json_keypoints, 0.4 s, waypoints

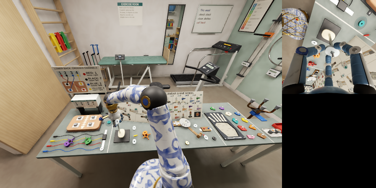R 493 260 230, 5 0 -100, 99 -11 5, 31, tips 0 -20 145, 22 10 146, -23 11 146. Base. Camera 26 138 853, 78 -12 -61, -15 -99 0
{"arm": {"points": [487.2, 260.5, 350.0, 468.2, 262.7, 228.9, 518.4, 257.2, 231.5], "thumb": [0.0, -20.1, 144.6], "index": [22.0, 10.1, 146.2], "middle": [-23.0, 11.0, 145.8]}, "base": [0.0, 0.0, 0.000]}

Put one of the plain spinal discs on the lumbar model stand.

{"arm": {"points": [462.2, 262.6, 315.8, 474.5, 261.8, 195.2, 508.7, 257.9, 203.9], "thumb": [0.0, -20.3, 145.0], "index": [15.8, 9.5, 144.2], "middle": [-17.8, 10.5, 144.8]}, "base": [0.1, -0.1, 0.000]}
